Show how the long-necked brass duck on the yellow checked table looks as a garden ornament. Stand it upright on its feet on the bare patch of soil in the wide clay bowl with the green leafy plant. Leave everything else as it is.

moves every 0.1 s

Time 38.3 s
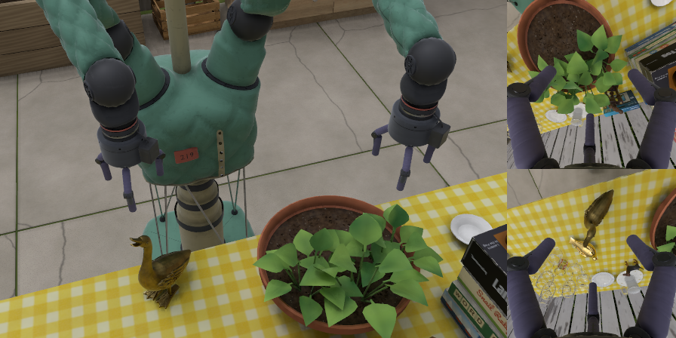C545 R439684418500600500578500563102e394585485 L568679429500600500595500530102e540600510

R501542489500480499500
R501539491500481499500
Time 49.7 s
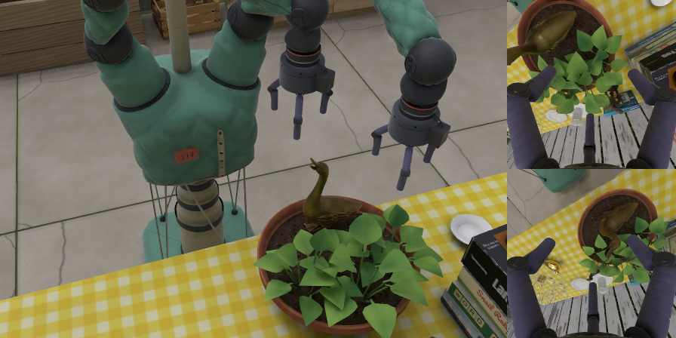C545 R518668452500600500591500541102e440589489 L568679429500600500595500530102e539599510

hold
hold
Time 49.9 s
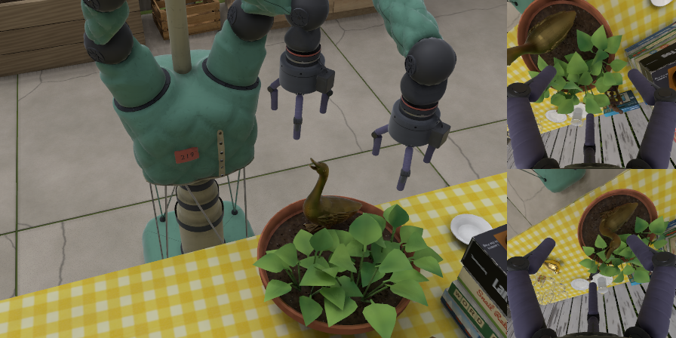C545 R518668452500600500591500541102e440589489 L568679429500600500595500530102e539599510

done
